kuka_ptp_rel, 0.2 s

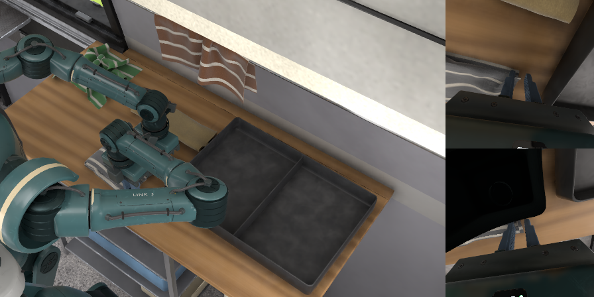R joints 79 46 -98 129 71 -84 86, 327 -151 23, 4 -3 -100, -1 -100 3, 20. L joints 87 -16 -106 59 99 -74 -106, 427 -159 25, -5 -4 -100, 0 -100 4, 21. Torso joints 380. Base. Camera -254 -878 1290, 50 38 -78, 60 -80 0

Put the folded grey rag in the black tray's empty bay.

R: PTP_REL {A1 0.07, A2 2.97, A3 0.00, A4 0.91, A5 -0.04, A6 0.39, A7 -2.03}
L: PTP_REL {A1 -0.21, A2 -1.68, A3 0.43, A4 -2.32, A5 0.13, A6 -0.65, A7 -0.58}
